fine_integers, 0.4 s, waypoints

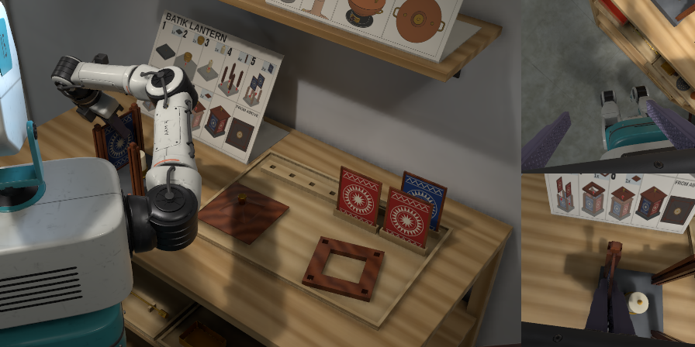R 650 -201 949, 30 -39 -87, -79 -61 0, 3. L 284 112 1211, 0 0 -100, 0 -100 0, 128. Base. Camera -885 -145 1991, 76 -21 -61, -25 -97 1
65044,-20121,94882,25412,-12578,6786,322,28386,11169,121110,31404,-4,-9,12800,0,0,0

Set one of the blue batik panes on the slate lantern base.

65053,-20092,94787,25428,-12569,6793,3421,28397,11168,121102,31405,-4,-13,12800,-17,5,-2
